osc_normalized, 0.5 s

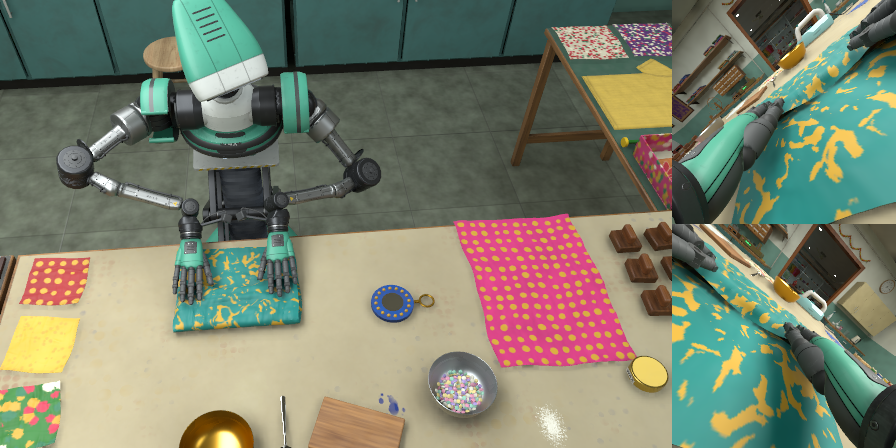R 546 -102 833, 38 -1 -92, 92 0 38, 31, tips 55 104 74, 27 145 96, 4 154 101, -18 146 96, -40 122 85. L 542 113 834, 38 0 -93, -93 0 -38, 30, tips 55 -104 74, 27 -144 96, 4 -154 101, -18 -146 96, -40 -123 85. Base. Camera 1607 158 2270, -66 8 -75, 10 99 1

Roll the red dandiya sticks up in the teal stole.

[-0.009, 0.002, 0.000, 0.000, 0.000, 0.000, 0.45, 0.000, 0.000, 0.000, -0.004, -0.009, 0.012, 0.000, -0.006, 0.009, 0.007, -0.014, 0.013, 0.000, 0.000, 0.000, -0.005, 0.001, 0.002, 0.000, 0.000, 0.000, 0.43, 0.000, 0.000, 0.000, 0.000, 0.008, 0.000, 0.003, 0.000, 0.006, -0.001, 0.011, 0.008, 0.000, 0.000, 0.000, 0.000, 0.000, 0.000]
